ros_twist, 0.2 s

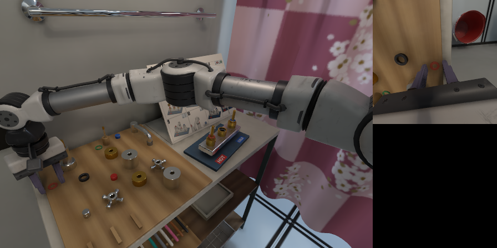R 719 450 20, -2 -1 -100, -30 95 0, 38. Base. Camera 232 351 451, 70 -49 -53, -54 -84 5

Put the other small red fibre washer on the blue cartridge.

twist: {linear: {x: 0.000, y: 0.000, z: 0.000}, angular: {x: 0.01, y: -0.01, z: 0.00}}
gripper: {position: 0.000}
cmd_vel: {linear: {x: 0.000, y: 0.000}, angular: {z: 0.00}}
